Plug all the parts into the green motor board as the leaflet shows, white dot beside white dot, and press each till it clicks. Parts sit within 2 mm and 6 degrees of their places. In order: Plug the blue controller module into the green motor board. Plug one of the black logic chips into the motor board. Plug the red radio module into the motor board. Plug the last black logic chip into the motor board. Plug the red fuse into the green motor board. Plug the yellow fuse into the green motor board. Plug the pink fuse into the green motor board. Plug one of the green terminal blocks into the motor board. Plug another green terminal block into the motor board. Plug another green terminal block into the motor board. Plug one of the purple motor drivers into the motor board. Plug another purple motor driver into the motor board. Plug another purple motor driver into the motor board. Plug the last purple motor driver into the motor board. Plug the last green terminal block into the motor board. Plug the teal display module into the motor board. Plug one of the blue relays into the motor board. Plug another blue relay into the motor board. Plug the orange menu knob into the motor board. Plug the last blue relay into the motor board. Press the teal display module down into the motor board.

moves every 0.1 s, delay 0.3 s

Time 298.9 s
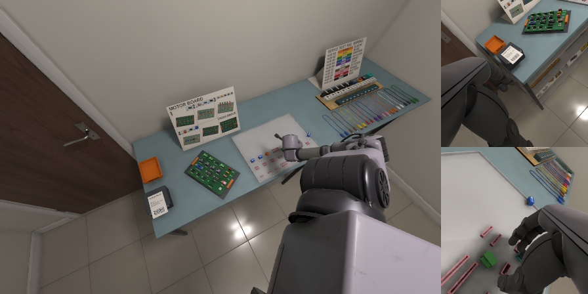C560 R605721371500600500580500560045t515517624i523577625m505577625r489540566l473538559e615613308 L428643188517597483514480403096t515512623i526395624m505394625r484394622l460398603e465629116 E436560

hold
hold
Rt500497500i500504501m500496498
Rt500488501i501513502m500480487
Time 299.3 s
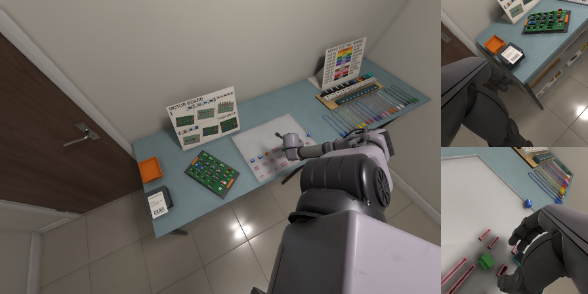C560 R605719371500600500580500560045t515517624i523577625m505577625r489540566l473538559e615610310 L428643188517597483514480403096t515512623i526395624m505394625r484394622l460398603e465629116 E436560

Rt500478500i502520501m500472471
Rt500475498i502520499m500473458
Rt500481498i501515498m500486464
Rm500495479
Rm500499492
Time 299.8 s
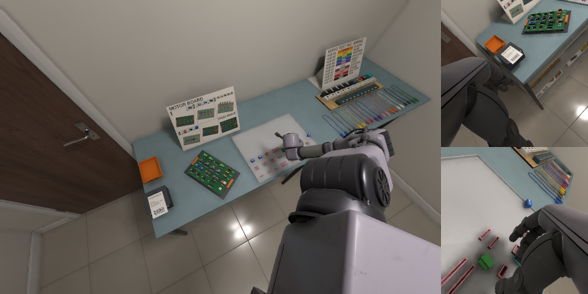C560 R605719371500600500580500560052t515506625i524590627m505558612r489540566l473538559e615610310 L428643188517597483514480403096t515512623i526395624m505394625r484394622l460398603e465629116 E436560

Rm500500497
hold
R500498500
R500496500
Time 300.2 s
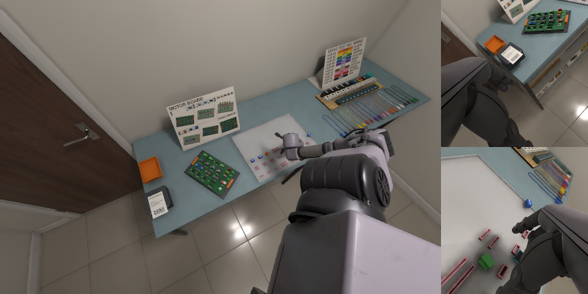C560 R605719371500600500580500560071t515487623i526603625m505544576r489540566l473538559e615610310 L428643188517597483514480403096t515512623i526395624m505394625r484394622l460398603e465629116 E436560

hold
hold
hold
B501499497
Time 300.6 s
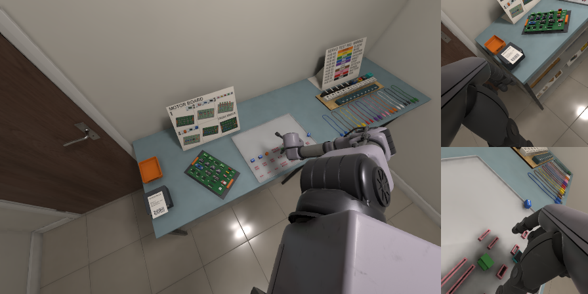C560 R605718371500600500580500560071t515487622i526603625m505544574r489540566l473538559e616609311 L428643188518597483514480403096t515512623i526395624m505394625r484394622l460398603e465629116 E436560

R500499500 B504495489
B508491476
B512486463
B517481450
B520477442
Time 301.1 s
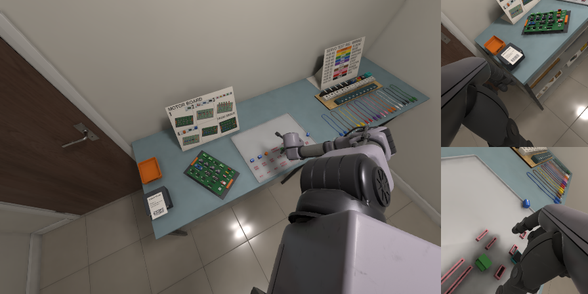C560 R603719375500600500581500559071t515487622i526603625m505544574r489540566l473538559e613609315 L424644193517597482513480403096t515512623i526395624m505394625r484394622l460398603e460629121 E436560

R500500501 B522474434
B524471426
B525469422
B525470423
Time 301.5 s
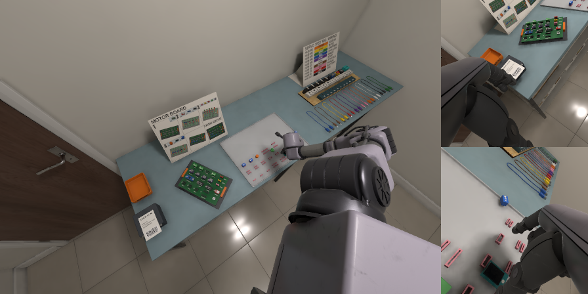C560 R608717374500600500581500559071t515487622i526603625m505544574r489540566l473538559e618607314 L428642192517597482513480403096t515512623i526395624m505394625r484394622l460398603e465628120 E436560

B525470423
B525471425
B523473431
B520476439
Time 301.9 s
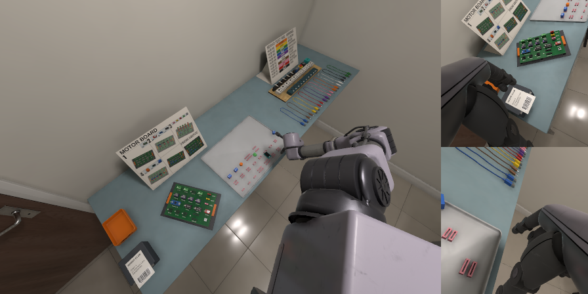C560 R610719374500600500582500557071t515487622i526603625m505544574r489540566l473538559e618609314 L426644197517597482510480403096t515512623i526395624m505394625r484394622l460398603e461630124 E436560

B517479446
B514484458
B510489472
B506494484
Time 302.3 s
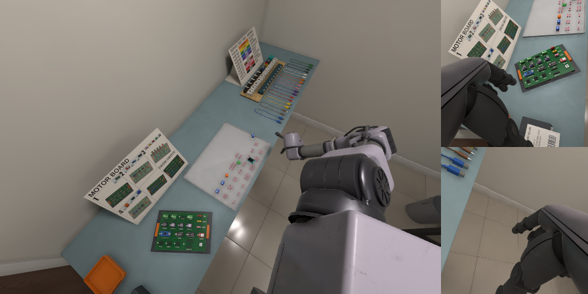C560 R608716379500600500581500558071t515487622i526603625m505544574r489540566l473538559e617606318 L426641199517597482512480403096t515512623i526395624m505394625r484394622l460398603e462627127 E436560

hold
hold
hold
hold
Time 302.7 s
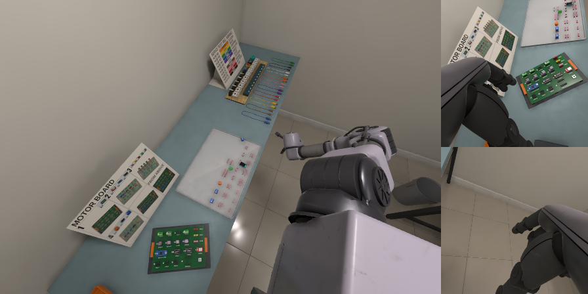C560 R604718374500600500580500559071t515487622i526603625m505544574r489540566l473538559e615608314 L426644192517597482513480403096t515512623i526395624m505394625r484394622l460398603e463629119 E436560

hold
R491500497500495500500t501507502i500497500
R479500493500488500500t500510502i499494500
R462500488500478500500t500513502i499491500
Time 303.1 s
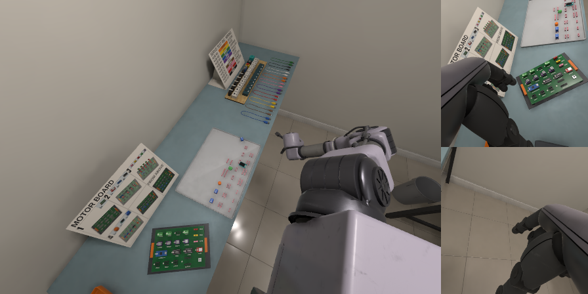C560 R604718374500600500580500560071t515487622i526603625m505544574r489540566l473538559e614608314 L426644191517597483514480403096t515512623i526395624m505394625r484394622l460398603e463629119 E436560

R448500484500470500500t500511500i499493499
R440500481500466500500t500507500i499493499
R437501481500464501500i499492500
R436501481500463501500t500487498i499490500
